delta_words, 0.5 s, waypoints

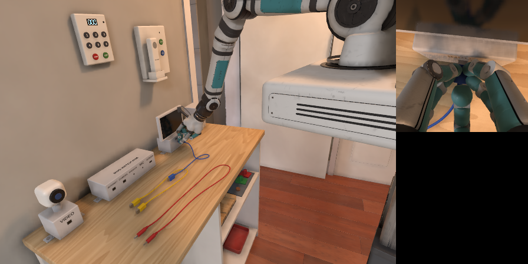R -115 462 999, -59 78 20, 80 53 28, 17, tips 0 -14 147, 14 -5 147, 7 13 148, 13 -17 94, -14 -10 150. Base. Camera 512, -3 39 92, 100 9 0

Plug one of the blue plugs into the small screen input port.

R left 6 up 1 away 4 tipaway 0 close 15t500500500i500500500m493488493r500500500l514509492 B500500500
